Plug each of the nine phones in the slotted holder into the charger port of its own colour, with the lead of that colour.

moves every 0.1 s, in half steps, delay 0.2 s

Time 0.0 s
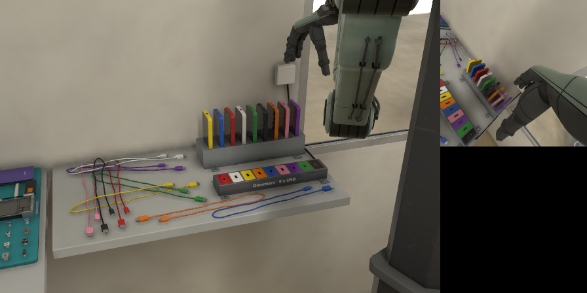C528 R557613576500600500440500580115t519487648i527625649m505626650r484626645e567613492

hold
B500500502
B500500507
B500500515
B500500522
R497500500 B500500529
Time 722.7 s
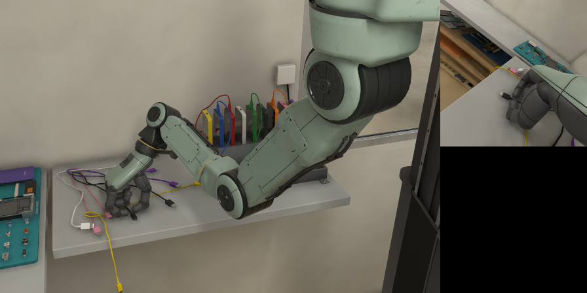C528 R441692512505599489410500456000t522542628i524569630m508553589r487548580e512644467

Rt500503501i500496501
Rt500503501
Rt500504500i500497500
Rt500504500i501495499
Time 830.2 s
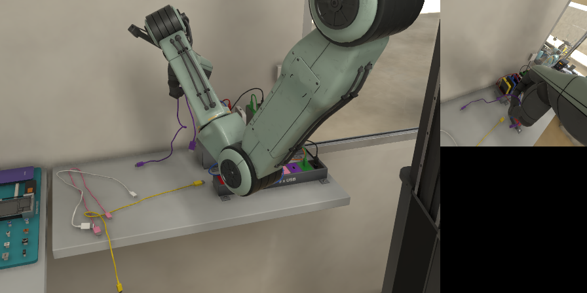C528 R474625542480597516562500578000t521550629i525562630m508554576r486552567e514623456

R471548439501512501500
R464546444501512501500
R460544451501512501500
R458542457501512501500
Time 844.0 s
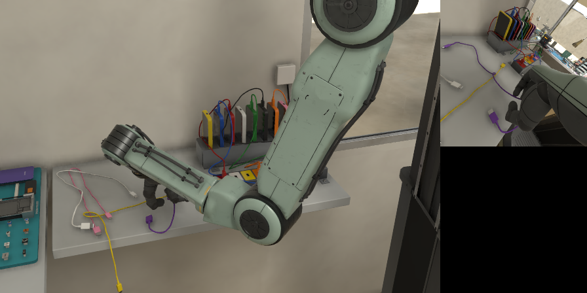C528 R465680505493599509577500563005t522539629i524574631m508552589r486548580e521633432

R496510496499498501500
R499506499
hold
hold
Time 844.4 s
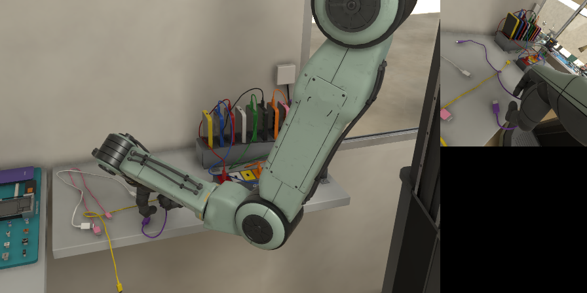C528 R461682501492599509573500568005t522539629i524574631m508552589r486548580e521633430

hold
hold
hold
hold
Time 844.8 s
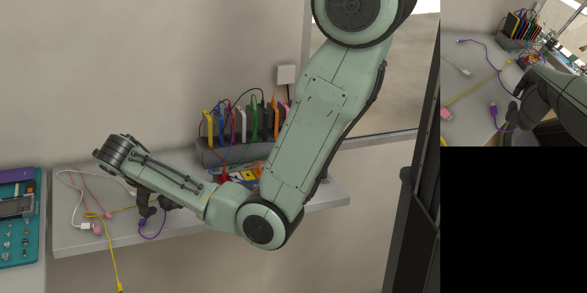C528 R462682501492599509573500568005t522539629i524574631m508552589r486548580e522633430

hold
hold
hold
hold
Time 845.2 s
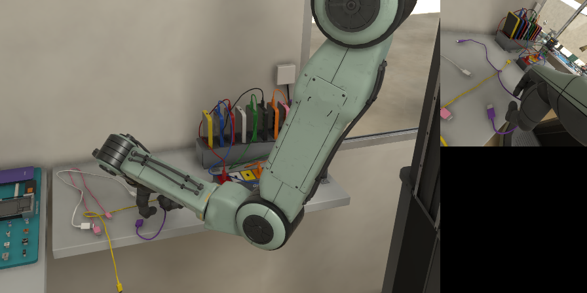C528 R462682501492599509573500568005t522539629i524574631m508552589r486548580e522633430

hold
hold
hold
hold
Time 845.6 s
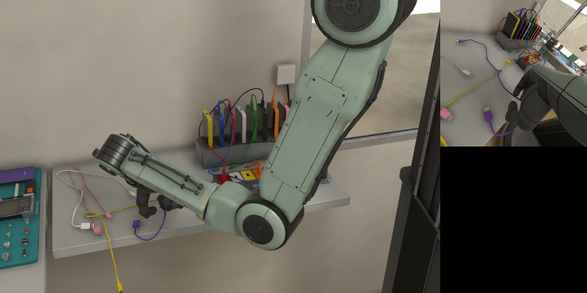C528 R462682501492599509573500568005t522539629i524574631m508552589r486548580e522633430

hold
hold
hold
hold
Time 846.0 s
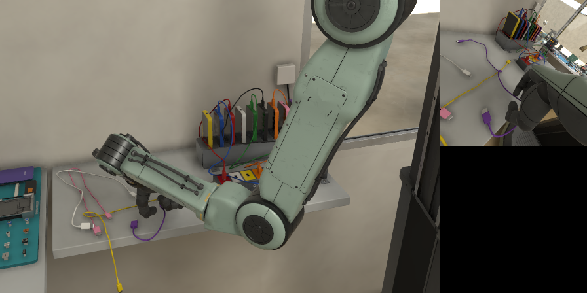C528 R462682501492599509573500568005t522539629i524574631m508552589r486548580e522633430

hold
hold
hold
hold
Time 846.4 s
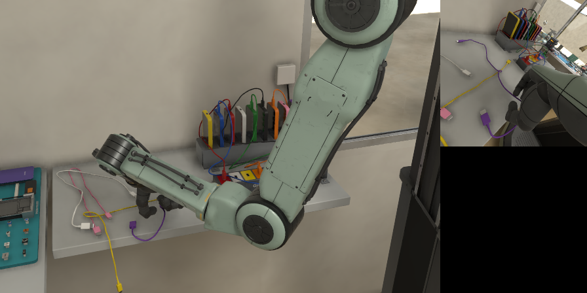C528 R462682501492599509573500568005t522539629i524574631m508552589r486548580e522633430

hold
hold
Rt500497500i500503500
R501500501t500493500i499507500
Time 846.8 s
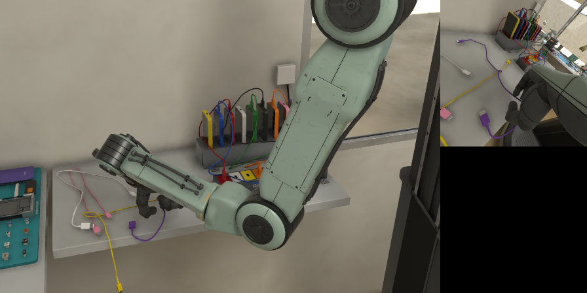C528 R462682501492599509573500568005t522539629i524574631m508552589r486548580e522633430

R503502503t500490500i499510500
R506502505t500489500i499511500
R506504505t500491501i499508500
R506504505t500494500
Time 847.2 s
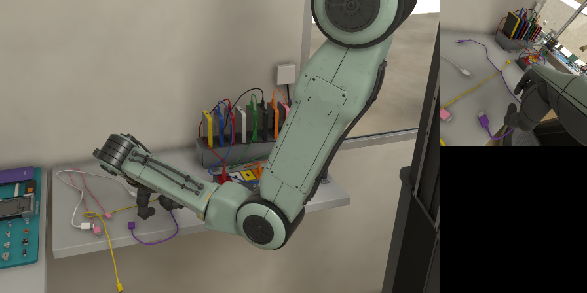C528 R462682502492599509573500568017t522531628i523582631m508552589r486548580e522633430

R509502505
R509500505t500499500
R506494505
R504486504
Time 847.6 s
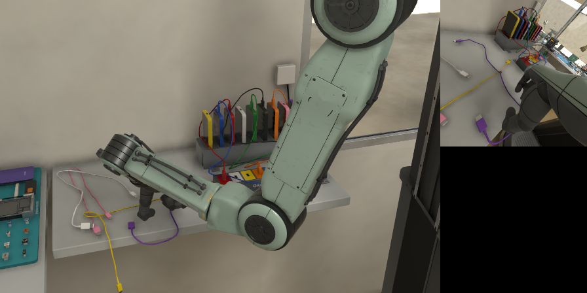C528 R464683503492599508573500568028t522523629i522588631m508552589r486548580e523633430

R504478504
R504472504
R503472503
R503476503
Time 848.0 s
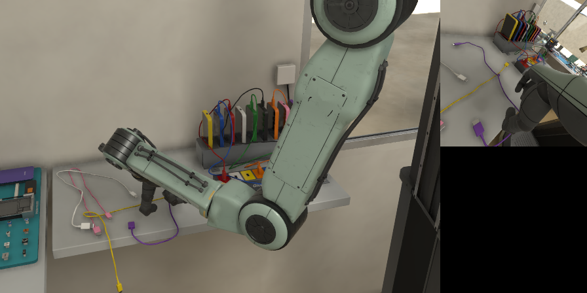C528 R465679504492599508573500568028t522523629i522588631m508552589r486548580e523634431

R501482501
R501488501
hold
hold
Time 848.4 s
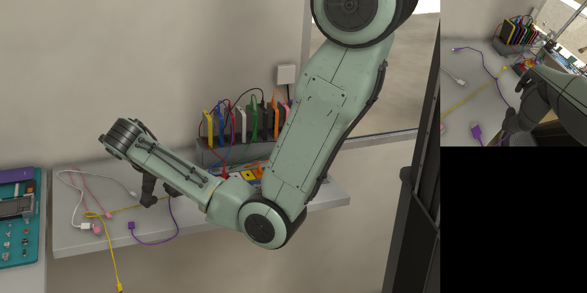C528 R465674504492599509573500568028t522523629i522588631m508552589r486548580e523633431

hold
R494500498500502500500t500504500i500496500
R488500492500504503500t500507500i501493500
R482502487500508506500t500510500i501490500
R473506482502512507500t500510500i501489500
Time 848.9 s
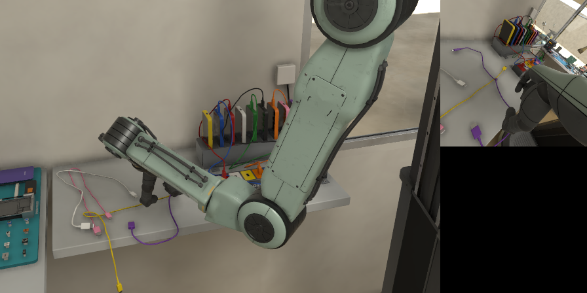C528 R465674504492599509573500568027t522524629i522588631m508552589r486548580e522633431

R465508477502516510500t500508500i501495500
R459508471501520511500t500506500i501495500
R456510469501522511500t500497499i500497499
R456510471501522511500t501505495i502487494m500500498r500500498
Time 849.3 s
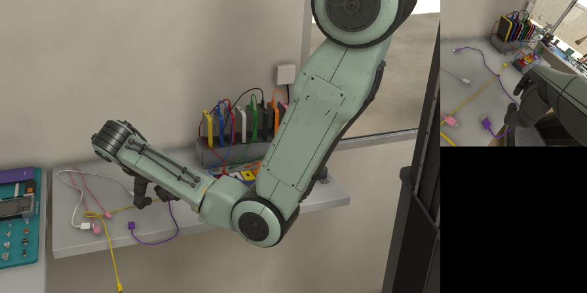C528 R459675500487599511579504561010t522535629i523576631m508552589r486548580e519632431

R462514474499520510500t500497500i500499500m500500501r501500500
R469516478499516507500t500502501m500500501
R476518482499512504500t500500501i500502502m500500501r500500501
R484516488500508503500t501511495i502491495m500500497r500500497
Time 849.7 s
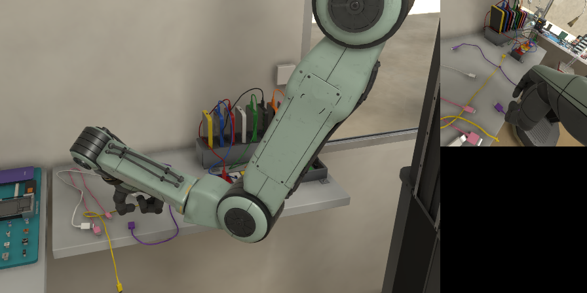C528 R449678494481597514588510547002t523539626i525568627m508552588r486549579e512630432

R491514495499504501500t500501500i500501500m499500500r499500500
R497510500m500500501r500500501
R500506500m500500502
hold
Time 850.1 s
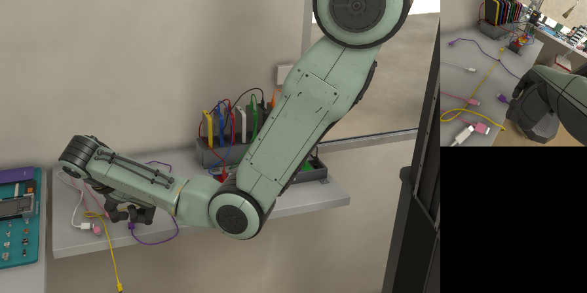C528 R445681491480597516590512541000t523544626i526566627m508552588r487548578e509629432

hold
hold
R500512503497504495500i500501500
R499526504494508486500
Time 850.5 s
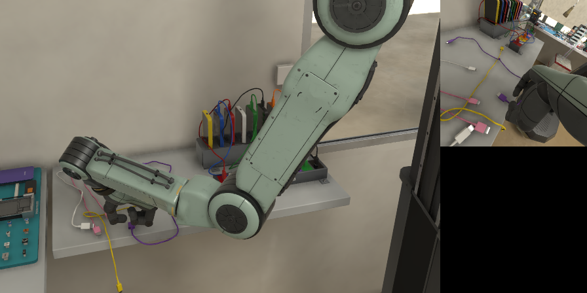C528 R445682491480597515590512541005t523539629i524573630m508552590r487548580e509629432

R498538506492508485500
R498540506492508485500
R500530503
R501516501
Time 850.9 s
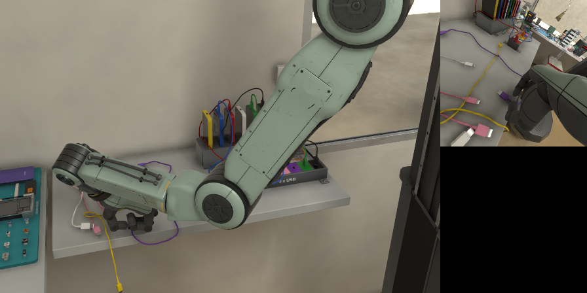C528 R445689492490599511593506535005t522539629i524574630m508552590r487548580e503626435

R503508500500500500500
Ri499501501
hold
hold
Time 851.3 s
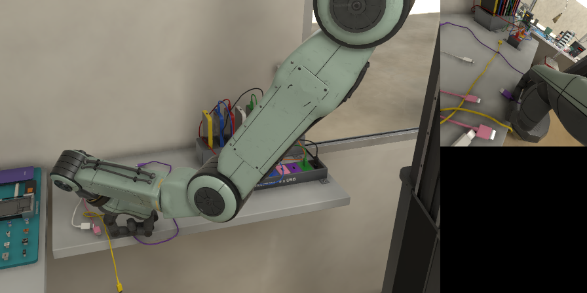C528 R445692493492599511594504534005t523539628i524573630m508552590r487548580e500623437

Rt500503500i500498501
Rt499504500i500496501
hold
Rt500503500i501496501
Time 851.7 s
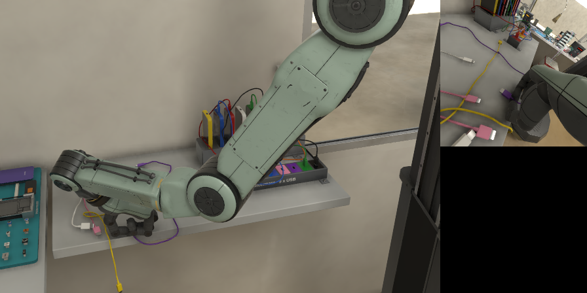C528 R446692493493599511594503534003t523540628i524573630m508552590r487548580e500623437

Rt500503501i500496501
Rt500503500i500496501
Rt500503500i500496501
Rt500504500i500496500
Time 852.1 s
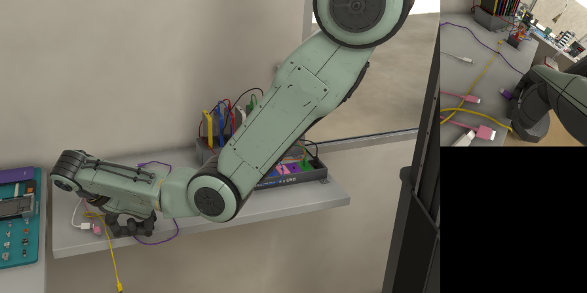C528 R446692493493599511594503534000t522544629i525567630m508552590r487548580e500623437

Ri500496500
Rt500504500i500496500
Rt500504500
Rt501504498i501495498r500500499
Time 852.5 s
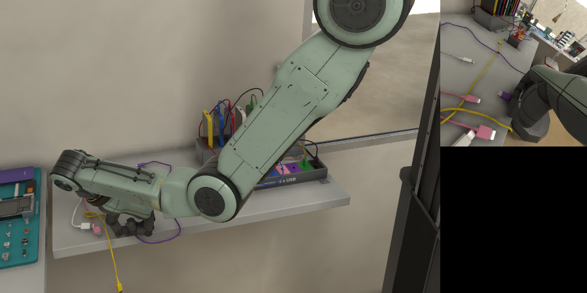C528 R446692493492599511594504534000t522547629i525564631m508552590r487548580e500623437

Rt503516490i504484490m500500497r500500497
Rt505526482i506475481m500499496r500500496
Rt506530478i507473477
Ri507473478m500500496r500500497
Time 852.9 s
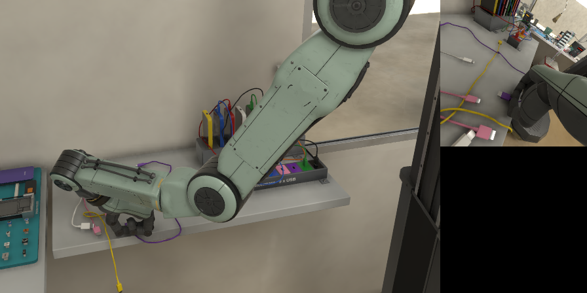C528 R445692493492599511594504534000t522548629i525563631m508552588r487549578e500623437

Rm500500496r500500497
Rm500500496r500500497
Rm500500496r500500497
Rm500500496r500501497
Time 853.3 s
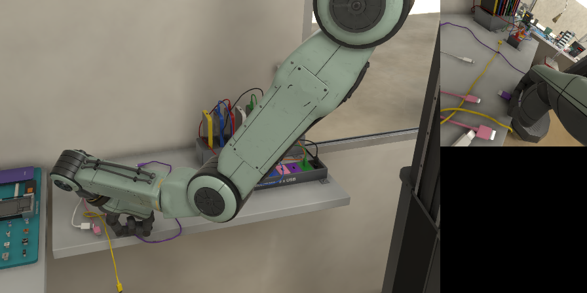C528 R446692493492599511594504534000t522548628i525563630m508552583r487549574e500623437

Rm500500496r500501497
Rr500501497
R500500500m500501498r500501497
R500492500m500501498
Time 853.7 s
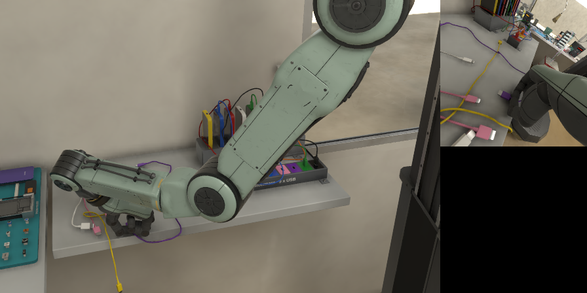C528 R446692493492599511594504534000t522548628i525563630m508552578r487550570e500623437

R500480500m500502498r500502499
R500470500
R500474500t505526482i506476481m500501499r499501499
R500488500t504522485i505479485m500501497r499501497
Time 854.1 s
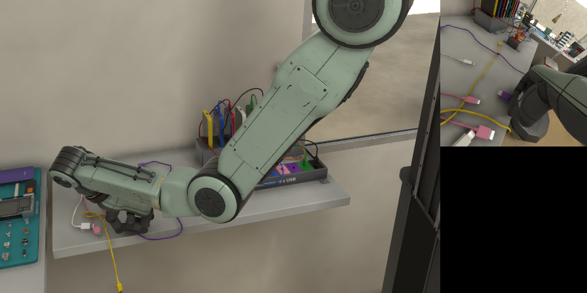C528 R445689493492599510594504534000t522549629i525563631m508554576r487551568e500624437

R500498500t503519488i504482488
Rt502515491i503486491r500501498
Rt502514492m500500501r500500501
hold
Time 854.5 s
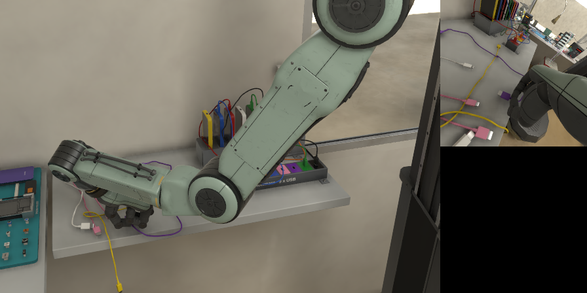C528 R445686493492599510594504534000t522548629i525563631m508555573r486552565e500624437

hold
Rm500500501
R500496500501498501500
R501488501503492503500
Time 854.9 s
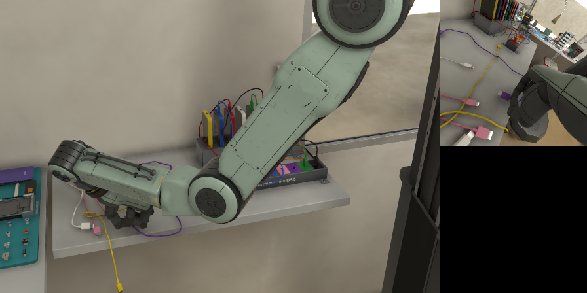C528 R445686493492599510594504534000t522548629i525563631m508555574r486552566e500624437

R506474505504484504500m500499501
R511460512507478504500r500499501
R520446523510472498500t502516490i503485490
R528434535509466490500t503519488i504482488
